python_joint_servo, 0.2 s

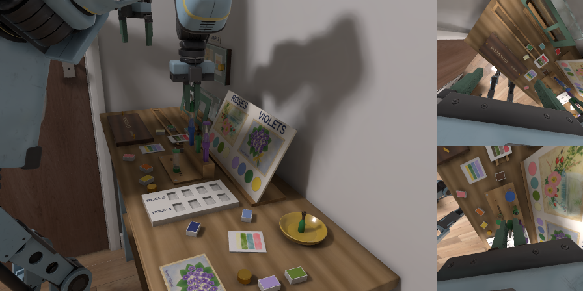R joints -25 122 28 126 97 -61 0, 376 -329 185, 0 0 -100, 80 -60 0, 13. L joints 115 11 -80 81 -86 102 -109, 498 14 321, 0 0 -100, 0 -100 0, 110. Torso joints 465. Base. Camera -281 -859 443, 76 50 -41, 57 -82 4
right.servo_j([-0.435, 2.123, 0.485, 2.202, 1.700, -1.060, 0.005])
right.gripper.move(0.013)
left.servo_j([2.003, 0.196, -1.390, 1.418, -1.501, 1.783, -1.902])
left.gripper.move(0.110)
torso.move(0.465)
base.move(0.000, 0.000, 0.000)

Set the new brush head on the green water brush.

right.servo_j([-0.474, 2.098, 0.481, 2.154, 1.680, -1.053, -0.453])
right.gripper.move(0.000)
